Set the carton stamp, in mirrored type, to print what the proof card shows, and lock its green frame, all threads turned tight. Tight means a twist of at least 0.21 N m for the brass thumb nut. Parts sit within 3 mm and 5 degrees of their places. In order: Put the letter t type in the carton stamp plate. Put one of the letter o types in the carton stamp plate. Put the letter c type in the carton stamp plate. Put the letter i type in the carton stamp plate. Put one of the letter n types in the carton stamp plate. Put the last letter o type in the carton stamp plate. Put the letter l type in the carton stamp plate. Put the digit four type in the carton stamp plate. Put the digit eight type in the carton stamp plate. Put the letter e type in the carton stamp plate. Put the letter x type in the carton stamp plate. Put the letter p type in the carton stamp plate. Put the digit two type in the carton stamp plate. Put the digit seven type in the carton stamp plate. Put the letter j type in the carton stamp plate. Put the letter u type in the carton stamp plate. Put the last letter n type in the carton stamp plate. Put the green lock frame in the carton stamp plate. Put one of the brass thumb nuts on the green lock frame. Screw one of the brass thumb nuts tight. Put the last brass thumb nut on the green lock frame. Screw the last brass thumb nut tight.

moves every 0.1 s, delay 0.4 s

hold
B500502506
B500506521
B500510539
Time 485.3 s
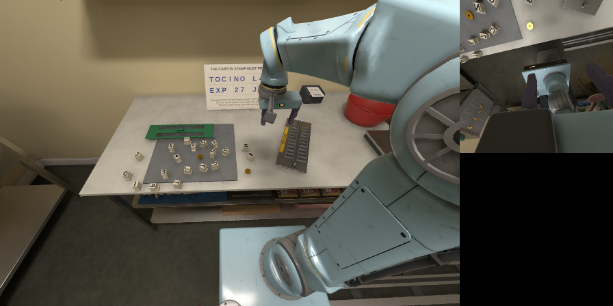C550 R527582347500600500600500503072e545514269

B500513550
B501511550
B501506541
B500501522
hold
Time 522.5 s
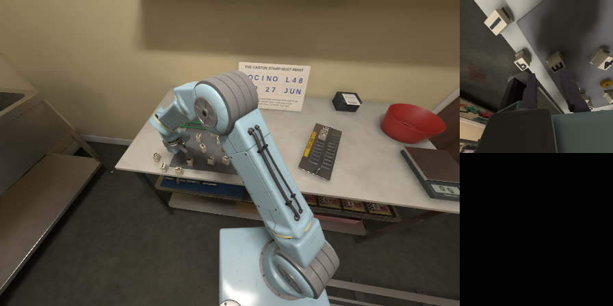C550 R440642357501600500539500592033e493547317

R494513499500488500500
R499508500500493501500
R500503500500497501500
R501501501500499500500
R500500500
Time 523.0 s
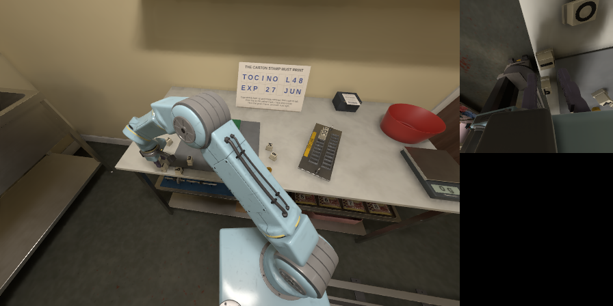C550 R424649353501600500510500600033e485556319

hold
hold
hold
hold
R500502502
R501506503500501500500
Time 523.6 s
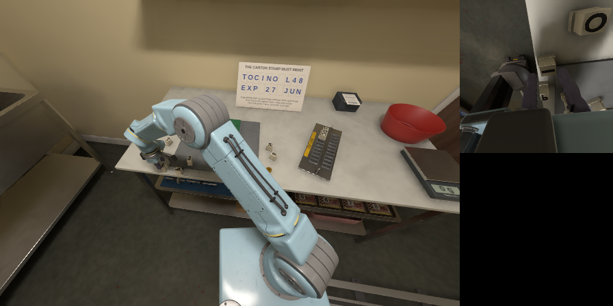C550 R424650353500600500507500600033e485556319

R501513503
R500518501
R500516501
R500510502
R500505502
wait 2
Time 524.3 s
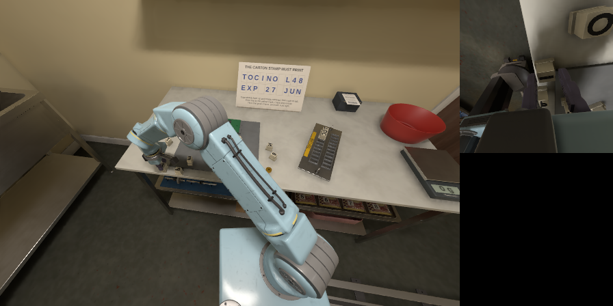C550 R424656354500600500507500600033e483560321

R500500500500500500467
hold
hold
hold
hold
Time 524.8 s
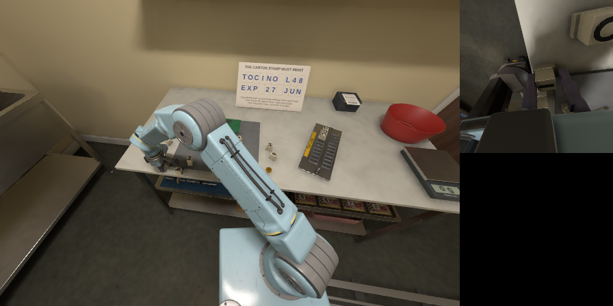C550 R424658354500600500508500600030e483561322

hold
hold
hold
R500492500
R500482500
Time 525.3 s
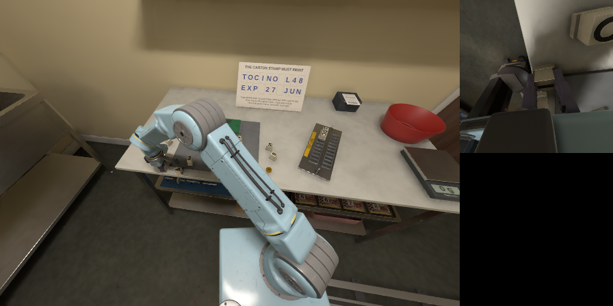C550 R424658354500600500508500600025e483561322

R500470500500501500500
R505464501500504500500
R525466506500509500500
R547476511500514500500
R560487515500517500500e534471495
R563495515500517500500
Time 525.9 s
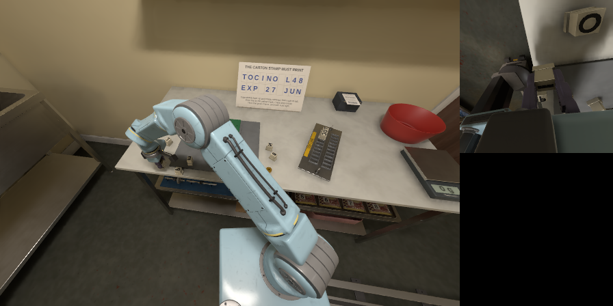C550 R425646355500600500510500599025e486555319

R564500516500517499500
R564500516500517499500
R563500515499517500500
R562500515500516500500
R563500516500517500500
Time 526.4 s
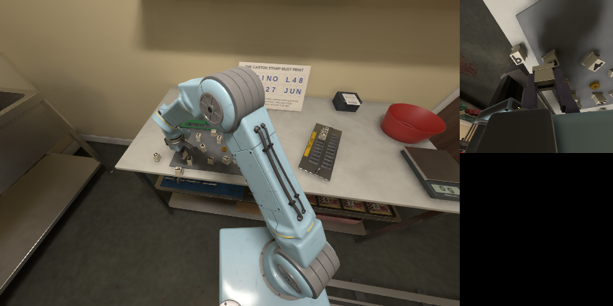C550 R455639362500600501539500592025e504540317

R563500515500517500500
R564500516500517499500
R564499516500517499500
R563500515500516500500
R563500515500516500500
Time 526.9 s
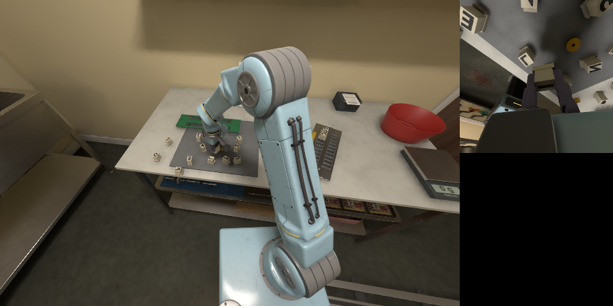C550 R490639370499600500567500574025e521533318

R563500516500517500500
R562500516500517500500
R563500515500517499500
R563500515500517499500
R563500515500517500500
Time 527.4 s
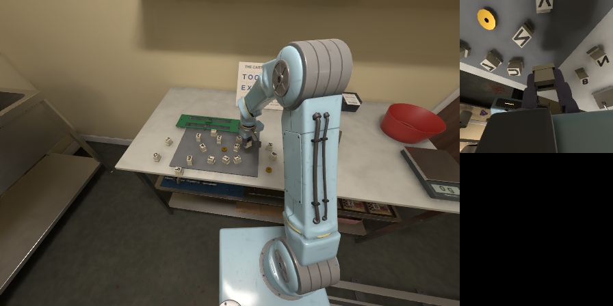C550 R526639379500600500587500549025e536532320

R563500515500516500500
R565500516500517500500
R564500516500517500500
R563500515500517500500
R563500515500517500500
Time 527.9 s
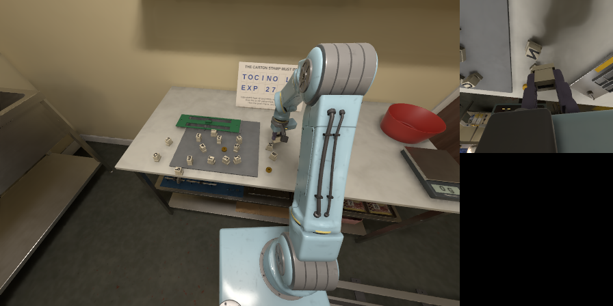C550 R560639387500600500598500519025e550536326

R564501515500517500500
R562501515501516500500
R553502513501516499500
R541504510500517500500
R530506508500517500500
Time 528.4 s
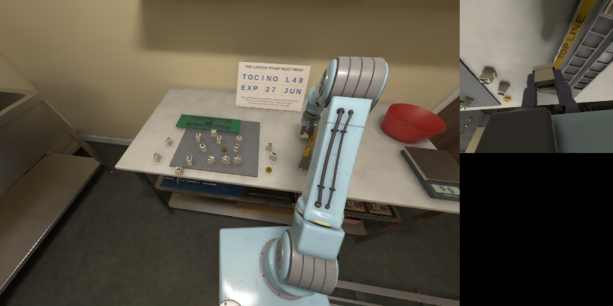C550 R599639397500600500599500483025e565545334

R521508505500516500500
R510507502500513500500e500510508
R503506501500508500500
R500503501500504499500
R500501500
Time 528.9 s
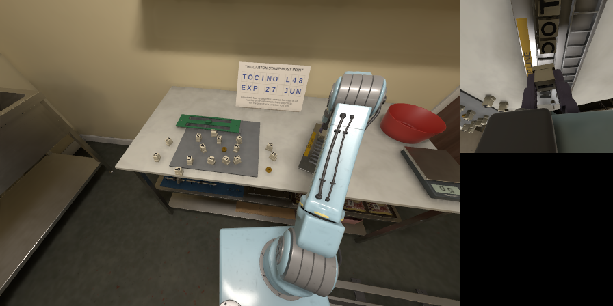C550 R617642401500600500590500456025e575556340

hold
hold
hold
hold
hold
R500503499
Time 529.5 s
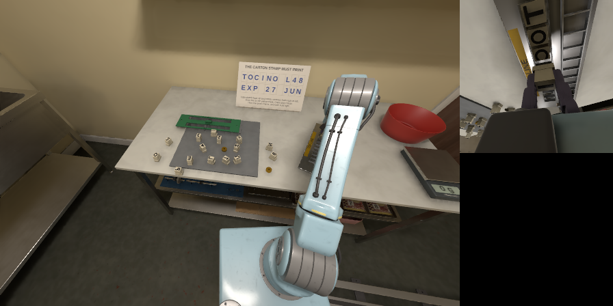C550 R617643401500600500586500449025e574557342

R500506499
R500514499
R500521500
R500521500
R500514500
R500510500
R500508500
R500505500
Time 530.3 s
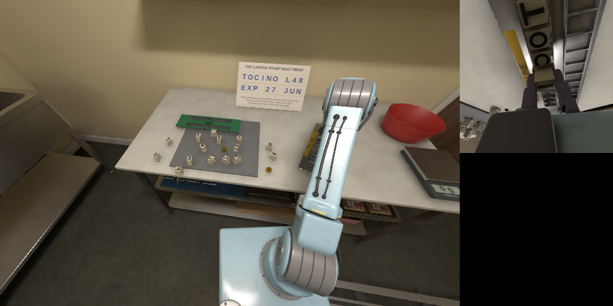C550 R617650401500600500586500449025e575560344

hold
hold
R500502500500500501512
hold
R500502500500500500500
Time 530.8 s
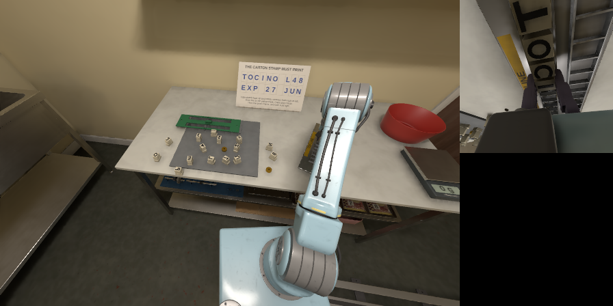C550 R617654401500600500586500449025e576562345

hold
hold
hold
R499499501
R497498502
R496492502
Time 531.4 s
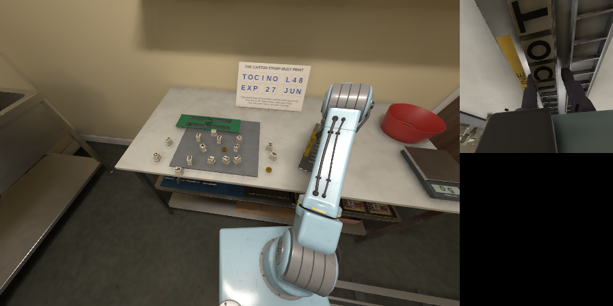C550 R617655401500600500586500449037e576562344

R498483501
R497475499500500500496
R491473498500499500500
R475478496500498500500
R455487493500498500500
R441494491500498500500
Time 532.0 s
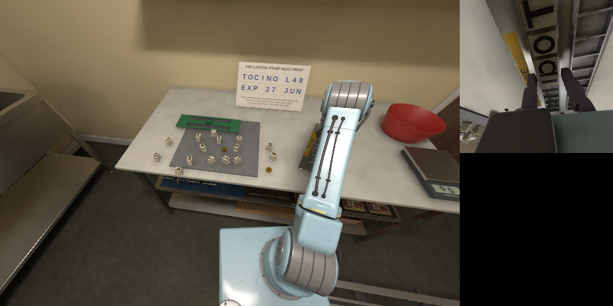C550 R616649402500600500586500449037e574559343

R437498490499498500500
R437500489499498500500
R437500489500497500500
R438500490
R438501490500498500500
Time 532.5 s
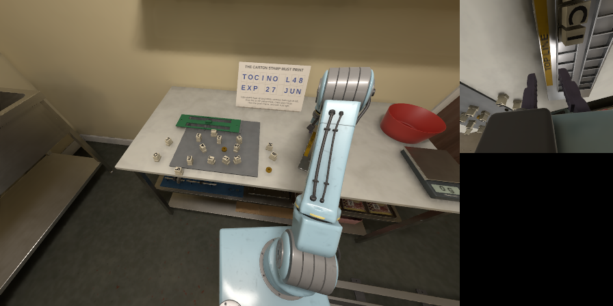C550 R591641398500600500588500452033e559546337

R442504490499497500500
R453508492
R468513495500498501500
R480516497500497501500
R490514498
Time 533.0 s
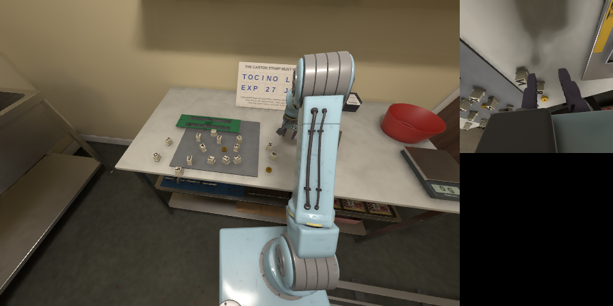C550 R560642392500600501590500456033e541540331

R496510500500499500500
R500505500500499500500
R501502500
hold
hold
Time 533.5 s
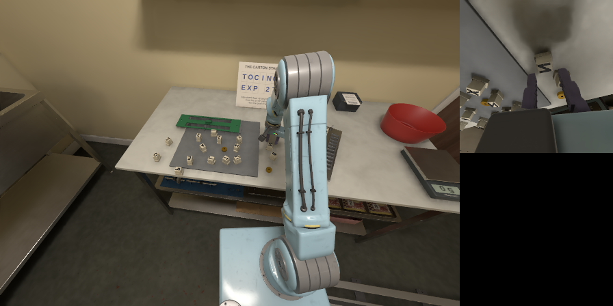C550 R547649390500600500591500459033e536541332

R500500500
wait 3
R501502500500498500500
R501505501500497500500
R501512501
R500518500
R501517499
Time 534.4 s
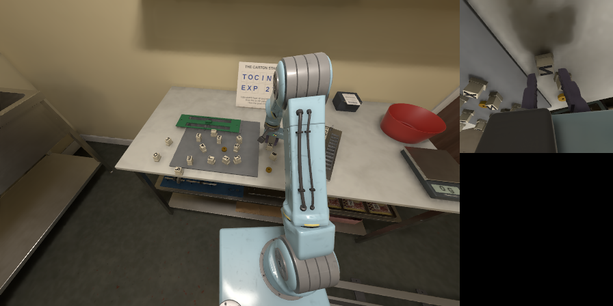C550 R548650390500600500592500461033e537542333

R502511499500500500467
R502505499
hold
hold
hold
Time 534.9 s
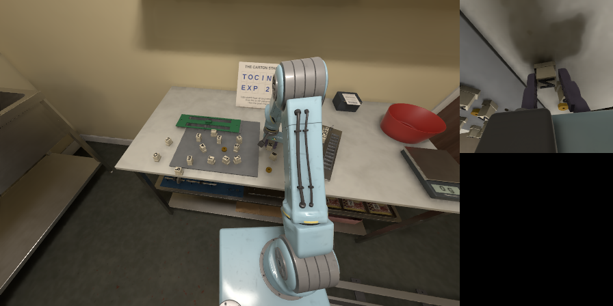C550 R548657390500600500593500462032e537545337

hold
R500498500
R500491500
R500483500
R501472500
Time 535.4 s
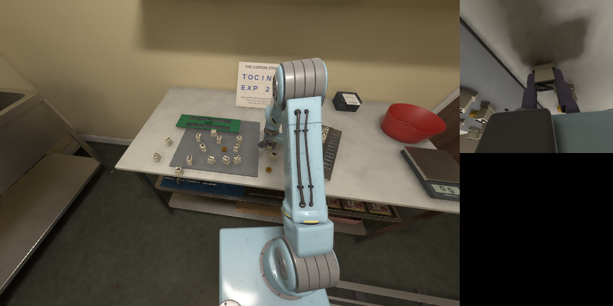C550 R548657390500600500593500462025e538546337

R506464501500501500500
R524467502500502500500
R545476504500502500500
R557488505500503500500
R561496505500503500500
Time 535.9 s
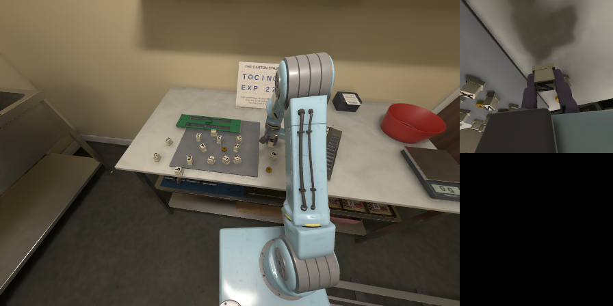C550 R549646390500600500592500462025e538540331

R561500505500503500500
R561501506500503500500
R560501505500503500500
R560501505500503500500
R552502504500503500500
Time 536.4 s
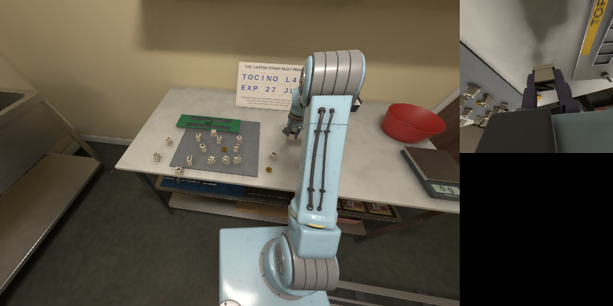C550 R579639393500600500590500457025e553541331

R543503504500503499500
R531506503501503499500
R521508502501503500500
R510508501500502500500
R503506501500501500500
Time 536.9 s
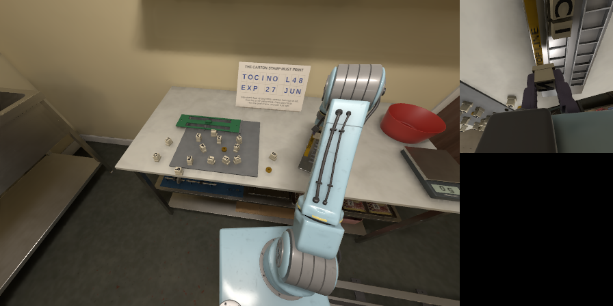C550 R608640395500600499588500452025e569549336

R500503500e497502503
hold
hold
hold
hold
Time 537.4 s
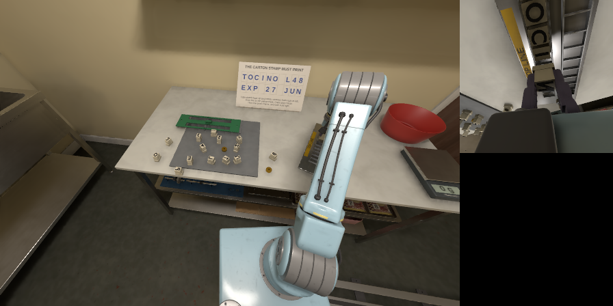C550 R614643396500600500586500449025e572552338

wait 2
R500502499
R501506499
R501514499
R500521500
R500519500
R500514500
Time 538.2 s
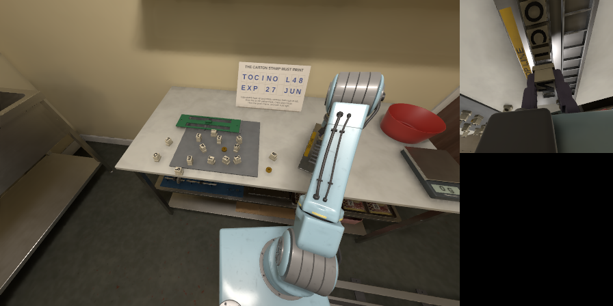C550 R614645396500600500586500449025e572553339

R500510500
R500508500
R500505500
hold
hold
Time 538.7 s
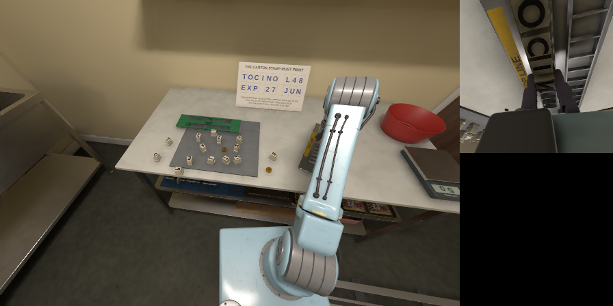C550 R614653396500600500586500449025e574557341

R500501500500500500512
hold
hold
hold
hold
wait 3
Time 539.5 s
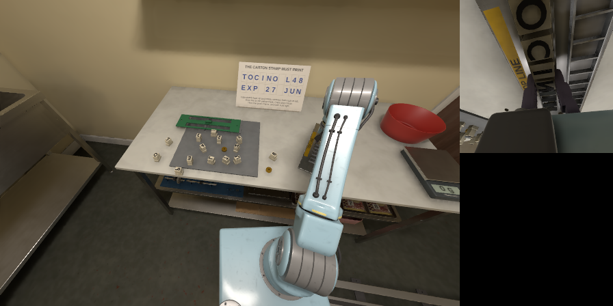C550 R614654396500600500586500449029e574557342

R500500500
R498499501
R497492502
R497482501
R496475500500499500496
R491472499500495500500
R476478497500491500500
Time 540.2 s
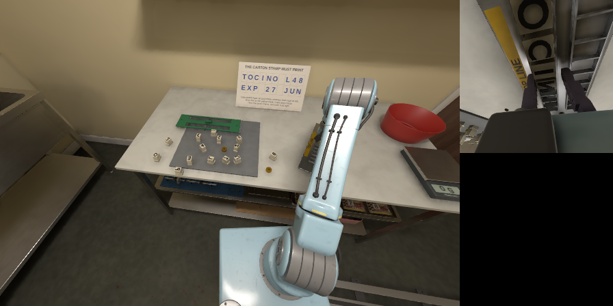C550 R614653396500600500586500449037e573557342

R456487494500488500500
R442494493500486500500
R438498492500485500500
R440500492500485500500
R439500492500484500500
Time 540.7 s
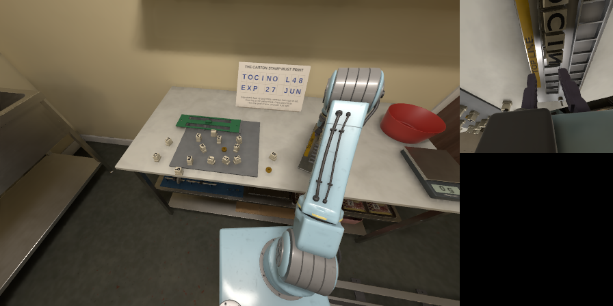C550 R602642395500600500592500460033e566547336

R438500491500485500500
R438500491499485500500
R439500492499485500500
R439500492500485500500
R440500492500485500500
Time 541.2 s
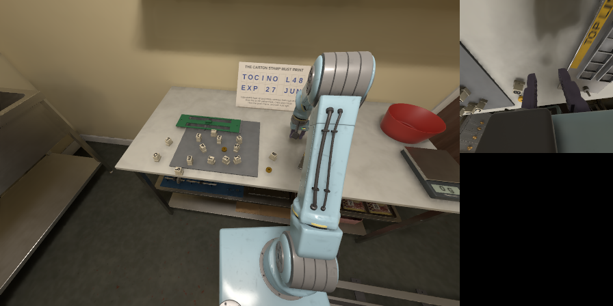C550 R569641390500600501599500488033e550538329

R438500492500485500500
R439500492500485500500
R438500491500485500500
R440500492500485500500
R439500492500485501500
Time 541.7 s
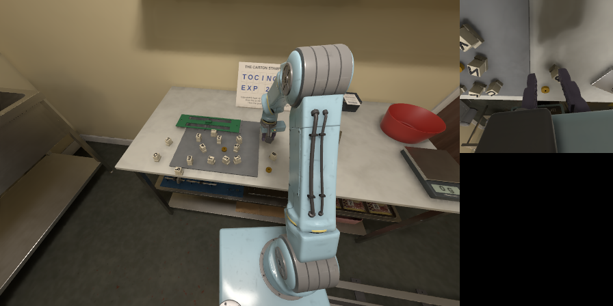C550 R535641386500600500599500517033e536535325

R440500492500485501500
R439500491500485500500
R439500491500485500500
R439500492500485500500
R439500492500485500500
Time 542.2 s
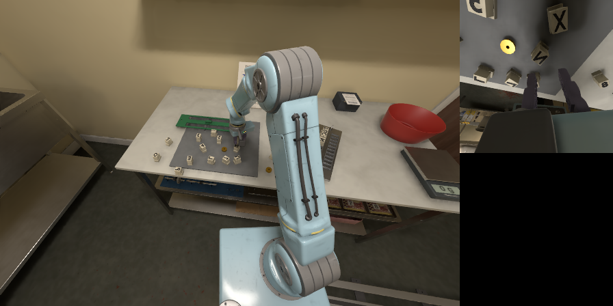C550 R501641381500600500589500545033e522537323

R439500491500485500500
R439500491500485500500e469516499
R440500492500486501500e468518499
R440501492500486501500
R440500492500485500500
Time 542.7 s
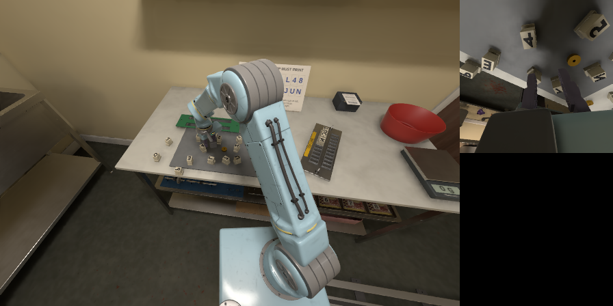C550 R468641376500600500573499568033e507543323

R439501492500485500500
R440501492500485500500
R446504493500485500500
R454509494500485501500
R467514496500485501500
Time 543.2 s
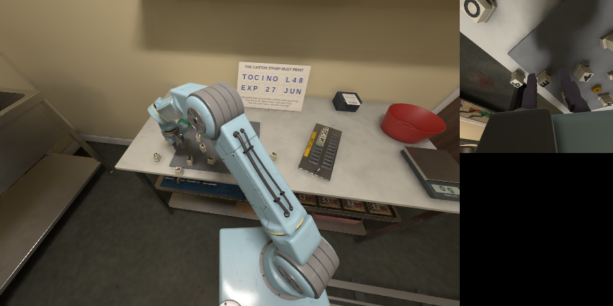C550 R434641372500600500551500586033e489555323

R480517498500485500500
R490514499501488500500
R496510499501491501500
R500505500500495501500
R501502501
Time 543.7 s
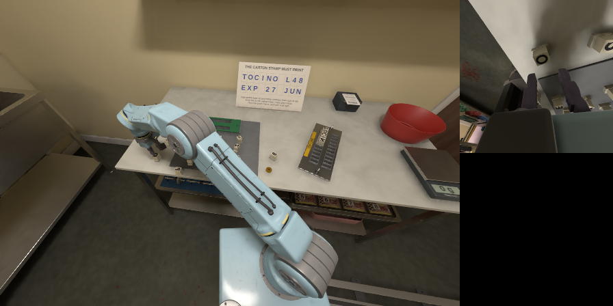C550 R412647369501600500524500597033e476573324

hold
R500500499500500500500
hold
R500500500
hold
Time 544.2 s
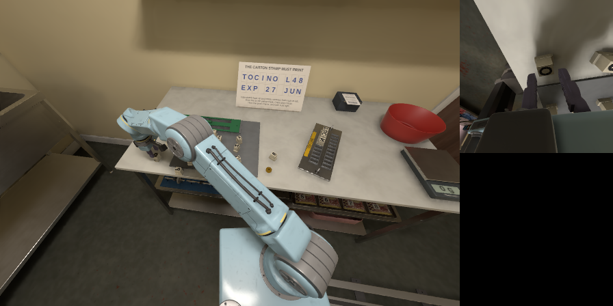C550 R411649369500600500515500599033e475574324

hold
R500503501500497500500
R501506501500495500500
R501513501500496500500
R500517501
R500516502
R500510502
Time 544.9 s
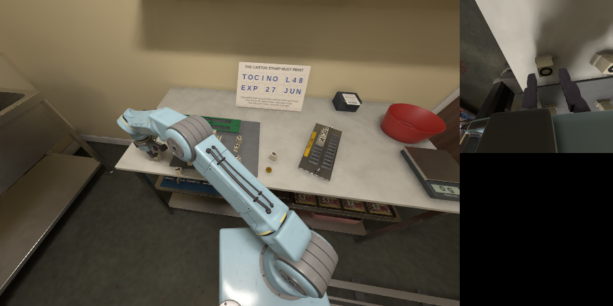C550 R411651369500600500511500599033e475575324

R500505501
R500502501
hold
R500500500500500500467
hold
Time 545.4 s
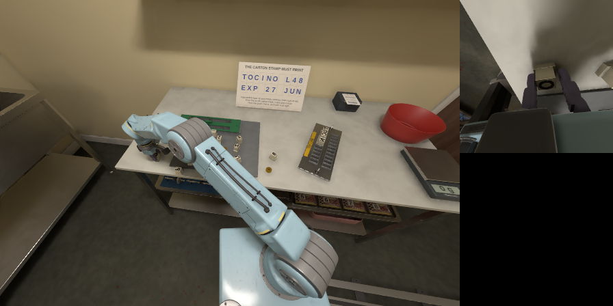C550 R411658369500600500510500600033e474578326

hold
hold
hold
hold
hold
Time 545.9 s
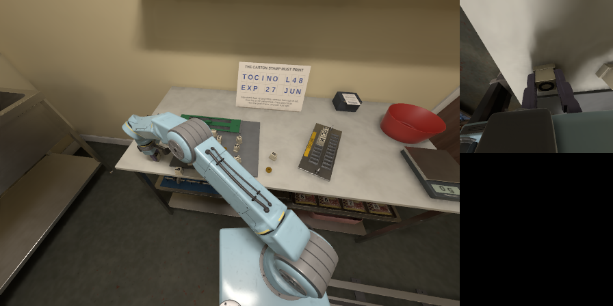C550 R411658370500600500510500600026e474578326

hold
R500491500
R500482500
R501470500500502500500
R505464500500504500500
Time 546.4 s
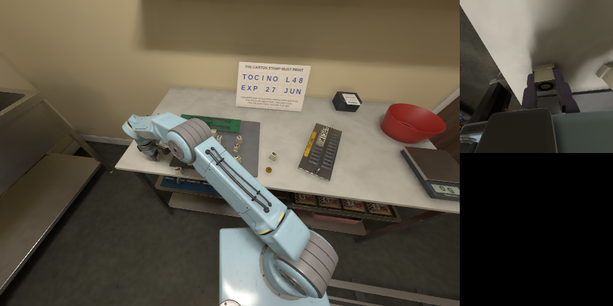C550 R411658370500600500510500600025e474578326

R524467502500508500500
R545477505500513500500
R556487507500515500500
R560495506499516500500
R560499506499516499500
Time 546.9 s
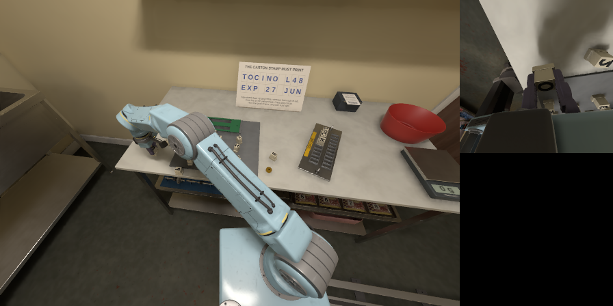C550 R416643370500600501517499599025e479568324

R561500506500516499500
R560500506500515500500
R560500507500515500500
R561499507500516500500
R560499506500516500500
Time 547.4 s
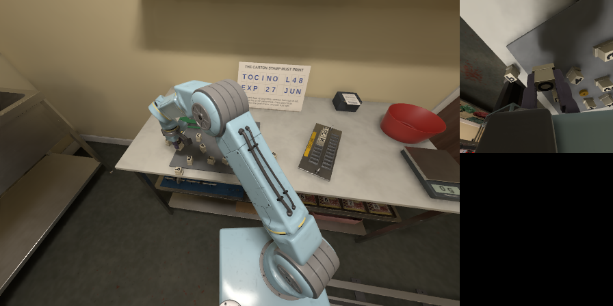C550 R448639373500600500545500589025e498548323

R561500506500515499500
R561500506499515499500
R560500506499516500500
R560500507500516500500
R560500506500515500500
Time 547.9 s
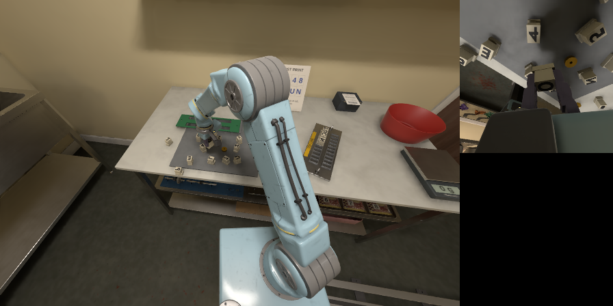C550 R482639377500600501570500572025e515538321

R561500506500515500500
R561500506500516499500
R560499507500516499500
R561500507500516500500
R561500506500515500500
